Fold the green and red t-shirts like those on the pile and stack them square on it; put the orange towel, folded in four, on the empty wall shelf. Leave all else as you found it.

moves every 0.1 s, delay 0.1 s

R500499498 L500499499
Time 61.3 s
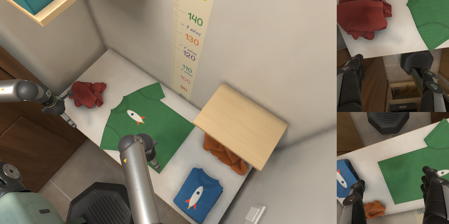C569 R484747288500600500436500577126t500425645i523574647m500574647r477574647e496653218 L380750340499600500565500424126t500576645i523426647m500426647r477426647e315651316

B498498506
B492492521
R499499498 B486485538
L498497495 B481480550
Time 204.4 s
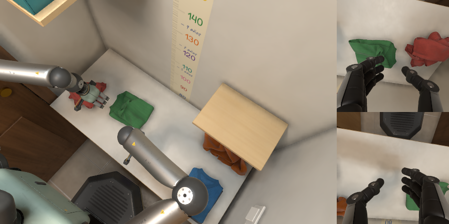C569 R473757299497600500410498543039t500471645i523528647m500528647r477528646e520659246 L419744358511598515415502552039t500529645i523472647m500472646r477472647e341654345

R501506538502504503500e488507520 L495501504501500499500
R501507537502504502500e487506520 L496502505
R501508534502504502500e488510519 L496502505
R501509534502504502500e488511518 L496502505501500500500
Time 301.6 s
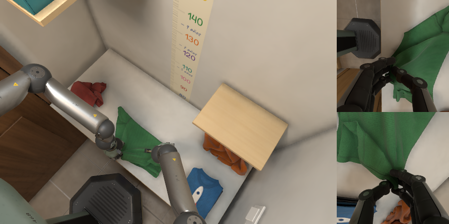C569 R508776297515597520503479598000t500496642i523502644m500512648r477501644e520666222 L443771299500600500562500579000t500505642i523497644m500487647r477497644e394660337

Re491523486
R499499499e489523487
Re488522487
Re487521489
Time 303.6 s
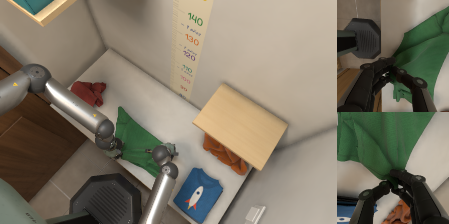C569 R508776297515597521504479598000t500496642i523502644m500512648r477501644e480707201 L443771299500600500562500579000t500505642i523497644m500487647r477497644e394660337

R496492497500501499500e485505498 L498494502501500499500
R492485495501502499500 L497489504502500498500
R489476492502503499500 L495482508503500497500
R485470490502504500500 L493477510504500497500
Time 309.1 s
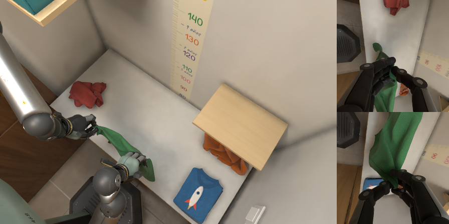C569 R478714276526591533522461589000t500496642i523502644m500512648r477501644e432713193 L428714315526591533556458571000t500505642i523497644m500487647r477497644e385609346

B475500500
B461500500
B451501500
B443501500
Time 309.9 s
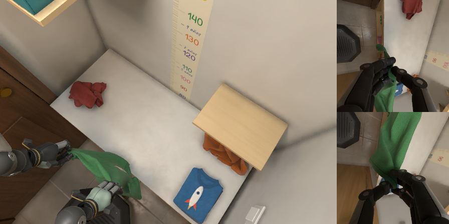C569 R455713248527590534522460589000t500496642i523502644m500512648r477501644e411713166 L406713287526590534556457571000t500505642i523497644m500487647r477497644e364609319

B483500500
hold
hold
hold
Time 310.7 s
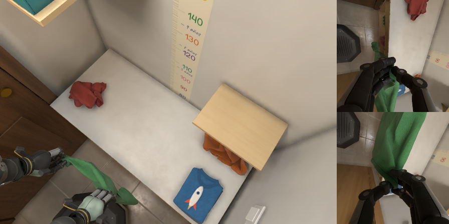C569 R451714243526591533522461589000t500496642i523502644m500512648r477501644e405713159 L402714282526591533556458572000t500505642i523497644m500487647r477497644e358609312

hold
hold
hold
hold
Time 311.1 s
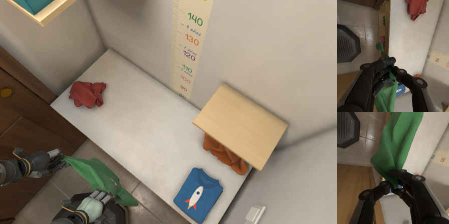C569 R450714242526591533522461589000t500496642i523502644m500512648r477501644e405713159 L401714281526591533556458571000t500505642i523497644m500487647r477497644e358609312

hold
hold
hold
hold
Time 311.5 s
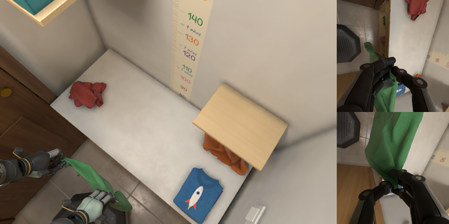C569 R450714242526591533522461589000t500496642i523502644m500512648r477501644e405713159 L401714281526591533556458571000t500505642i523497644m500487647r477497644e358609312

hold
hold
hold
hold
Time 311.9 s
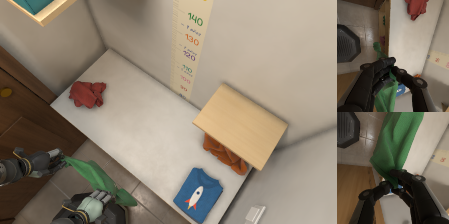C569 R451714243526591533522461589000t500496642i523502644m500512648r477501644e405713159 L401714281526591533556458571000t500505642i523497644m500487647r477497644e358609312

hold
hold
hold
hold
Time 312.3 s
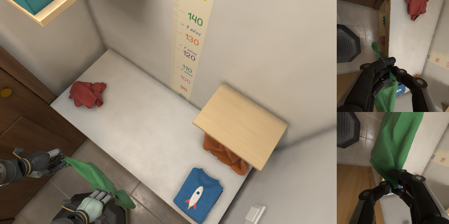C569 R450714242526591533522461589000t500496642i523502644m500512648r477501644e405713159 L401714281526591533556458571000t500505642i523497644m500487647r477497644e358609312

hold
hold
hold
hold
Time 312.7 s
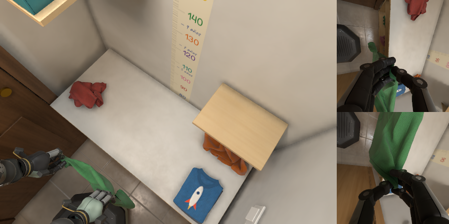C569 R450714242526591533522461589000t500496642i523502644m500512648r477501644e405713159 L401714281526591533556458571000t500505642i523497644m500487647r477497644e358609312

hold
hold
hold
hold
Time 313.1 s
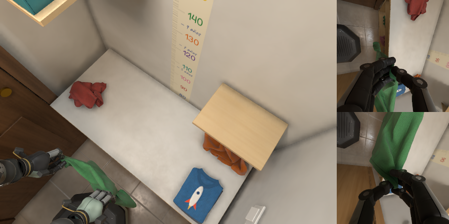C569 R450714242526591533522461589000t500496642i523502644m500512648r477501644e405713159 L401714281526591533556458571000t500505642i523497644m500487647r477497644e358609312

hold
hold
hold
hold
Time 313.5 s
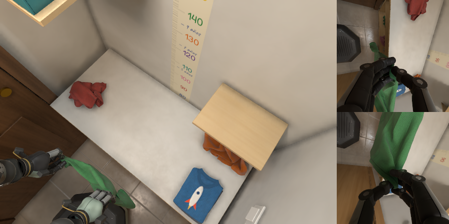C569 R450714242526591533522461589000t500496642i523502644m500512648r477501644e405713159 L401714281526591533556458571000t500505642i523497644m500487647r477497644e358609312

hold
hold
hold
hold
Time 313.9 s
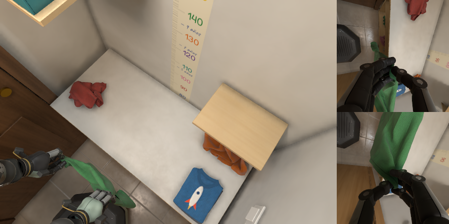C569 R450714242526591533522461589000t500496642i523502644m500512648r477501644e405713159 L401714281526591533556458571000t500505642i523497644m500487647r477497644e358609312

hold
hold
hold
hold
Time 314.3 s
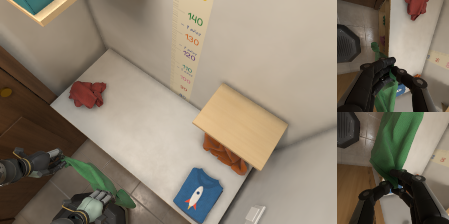C569 R450714242526591533522461589000t500496642i523502644m500512648r477501644e405713159 L401714281526591533556458571000t500505642i523497644m500487647r477497644e358609312

hold
hold
hold
hold
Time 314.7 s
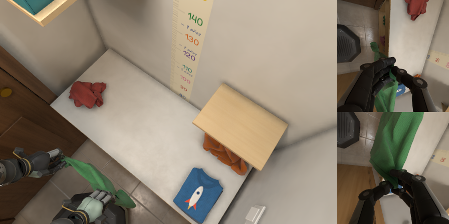C569 R450714242526591533522461589000t500496642i523502644m500512648r477501644e405713159 L401714281526591533556458571000t500505642i523497644m500487647r477497644e358609312

R502507499 L500507501
R504517500500501501500 L500516503
R507527501499502502500 L501527506499500501500
R509534502499502502500 L501534509498500501500
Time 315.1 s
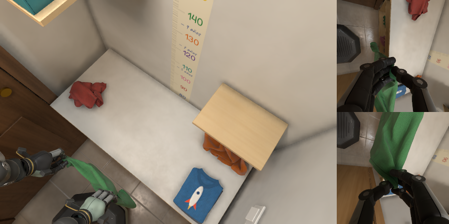C569 R452719243526591533524461589000t500496642i523502644m500512648r477501644e407713157 L401719282526591533556458572000t500505642i523497644m500487647r477497644e357612313

R510537502499502502500 L501537509498500501500
R509538503500502502500 L501537508e491527504
R507536503500502502500 L502536507499500501500
R507537503499502502500 L504536507e488532504
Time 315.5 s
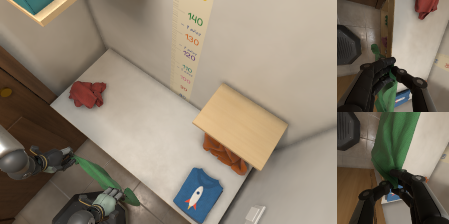C569 R456735245524592530528464589000t500496642i523502644m500512648r477501644e414713151 L402736287524592531557461572000t500505642i523497644m500487647r477497644e353625316

R507537505499503502500 L504537506498500501500e483537502
R505536506500503502500 L504536506
R504537506500503502500 L504537507498500500500
R505538505500503502500 L504537506498500501500e490531496
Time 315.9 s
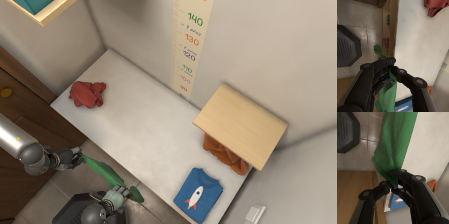C569 R459752247522593528533466588000t500496642i523502644m500512648r477501644e429712146 L404752290522593529557464573000t500505642i523497644m500487647r477497644e348639316

R505537505500502502500 L504537505
R504536505500502502500 L504536505499500501500
R504538505499503502500 L504537505498500501500
R504536504499503502500 L504535505e501523492
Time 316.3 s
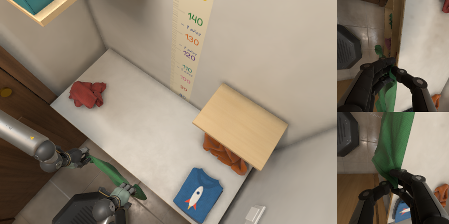C569 R461770249521594526537468587000t500496642i523502644m500512648r477501644e443709145 L406769293520594526558467574000t500505642i523497644m500487647r477497644e347651314

R503529504500502502500 L503530504499500500500e496524492
R501519503500501501500 L502520502499501500500e497517494
R500509501500501501500 L500510501
L499502499500500500500
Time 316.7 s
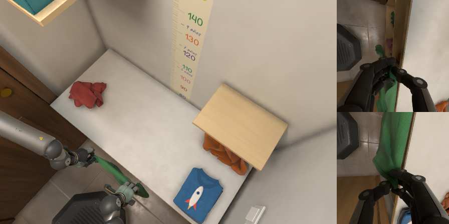C569 R463781251519595524541470586000t500496642i523502644m500512648r477501644e448709149 L407781295519595524559469575000t500505642i523497644m500487647r477497644e347660311

R499499499
L500499499
hold
hold
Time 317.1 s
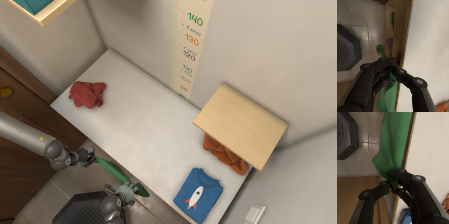C569 R462781251519595524541470586000t500496642i523502644m500512648r477501644e447709149 L407782294519595524559469575000t500505642i523497644m500487647r477497644e347661310

hold
hold
hold
hold
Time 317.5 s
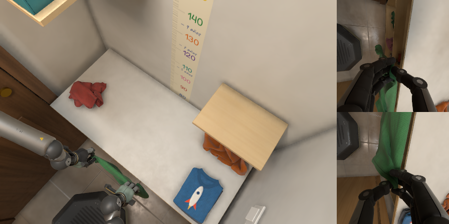C569 R463781251519595524541470586000t500496642i523502644m500512648r477501644e447709149 L407782294519595524559469575000t500505642i523497644m500487647r477497644e347661310

hold
hold
hold
hold
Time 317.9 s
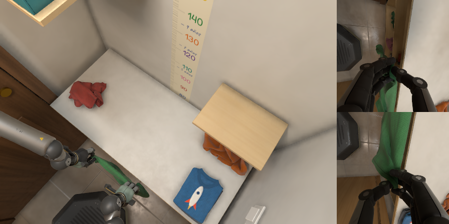C569 R463781251519595524541470586000t500496642i523502644m500512648r477501644e447709149 L407782295519595524559469575000t500505642i523497644m500487647r477497644e347661310

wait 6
R503501504 L503501503
R506503509501500499500e508498511 L507502508
R510505514e510498515 L512504514501500499500
R514506517501500499500 L515506517
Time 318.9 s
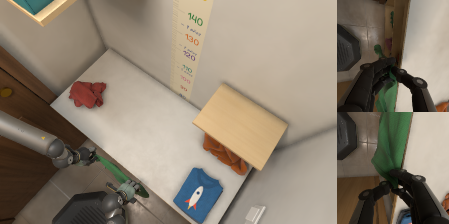C569 R464782254520595525541469586000t500496642i523502644m500512648r477501644e449709151 L409782297519595525559469575000t500505642i523497644m500487647r477497644e348661310

R514505520502500499500 L516506518502500499500
R514504520 L516504519502500498500
R514502520502500499500 L515502519502500498500
R515500519502500498500 L515500519502500498500
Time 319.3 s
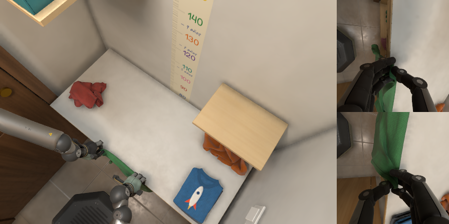C569 R471785263521594526541467585000t500496642i523502644m500512648r477501644e452708160 L416785306521594527558466574000t500505642i523497644m500487647r477497644e351662308

R516499519502500498500 L515500519502500498500
R515500519502500498500 L515500520502500498500
R514500520503500498500 L515500519502500499500
R515499520 L515500519502500499500
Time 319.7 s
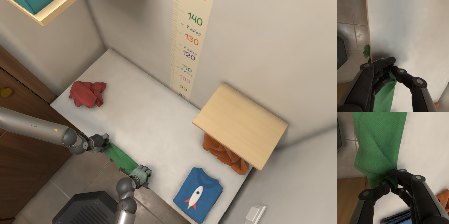C569 R478786272523593529540463584000t500496642i523502644m500512648r477501644e454707168 L424785315523593529557462573000t500505642i523497644m500487647r477497644e355663307

R516499519502500498500 L515500519502500498500
R515499519503500498500 L515499519503500498500
R515500519 L515499520503500498500
R515500520502500498500 L516499520502500498500
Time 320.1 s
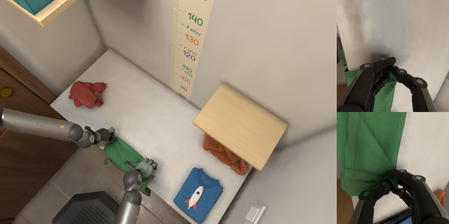C569 R485786281525591532539460583000t500496642i523502644m500512648r477501644e456704176 L430786324525591533556459572000t500505642i523497644m500487647r477497644e359664305

R515499520502500498500 L515500520502500498500
R515499519502500498500 L516499519502500498500
R515498520502500498500 L516499520502500498500
R515499519502500498500 L515499519502500499500
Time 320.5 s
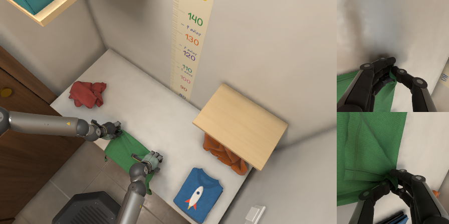C569 R492786290528590535538457582000t500496642i523502644m500512648r477501644e458701186 L438786333528590535555456571000t500505642i523497644m500487647r477497644e364666302

R512499515502500499500 L511499515502500499500
R508499510 L508499510502500499500
R504498505501500499500 L504499505
L500498501
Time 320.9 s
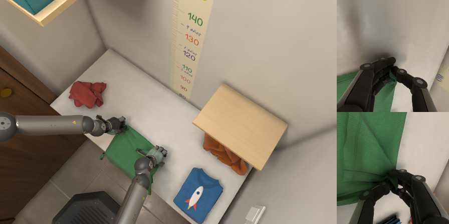C569 R497786297529589537537454581000t500496642i523502644m500512648r477501644e458696196 L443786339529588537555453569000t500505642i523497644m500487647r477497644e369668297

R499499498
hold
hold
hold
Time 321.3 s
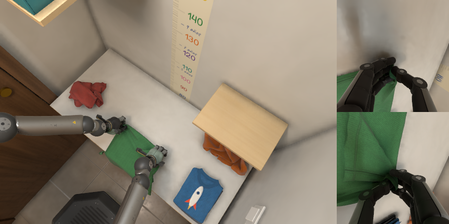C569 R497786297529588537537454581000t500496642i523502644m500512648r477501644e458696196 L443786339529588537555453569000t500505642i523497644m500487647r477497644e369669297

hold
B502500500
B509500500
B519500501
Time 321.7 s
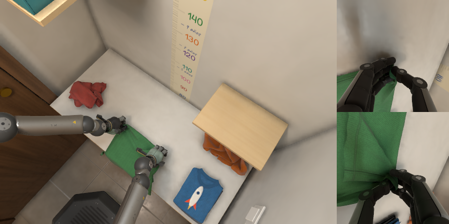C569 R498786297529588537537454581000t500496642i523502644m500512648r477501644e458696196 L443786340529588537555453569000t500505642i523497644m500487647r477497644e370669297

B529500501
B537500501
B543499501
B545499501
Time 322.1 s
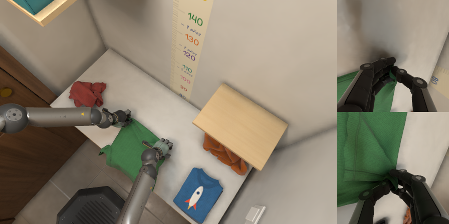C569 R506786308529588537537454581000t500496642i523502644m500512648r477501644e465696206 L451786351529588537554453570000t500505642i523497644m500487647r477497644e377669305

B545500501
B544500501
B540500501
B535500501
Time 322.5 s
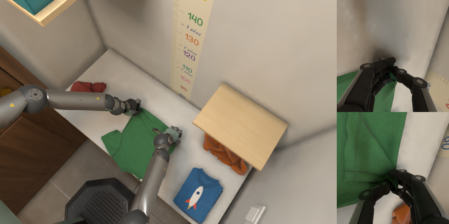C569 R518786324529588537536454581000t500496642i523502644m500512648r477501644e478696221 L463786367528588537554453570000t500505642i523497644m500487647r477497644e389668322

B529500501
B518499501
B508500500
hold
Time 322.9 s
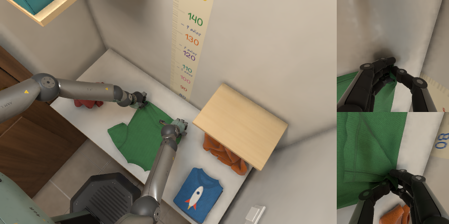C569 R525787334529588537536454581000t500496642i523502644m500512648r477502644e486696231 L470787376528589537554453570000t500505642i523497644m500487647r477497644e396668332

hold
hold
hold
hold
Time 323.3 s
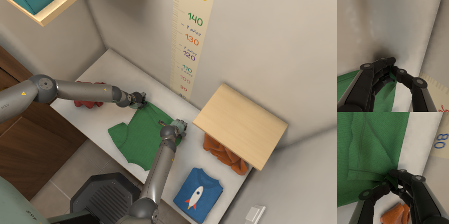C569 R524785332529588537536454581000t500496642i523502644m500512648r477501644e486696231 L469785375529588537554453570000t500505642i523497644m500487647r477497644e396668332

hold
hold
hold
hold
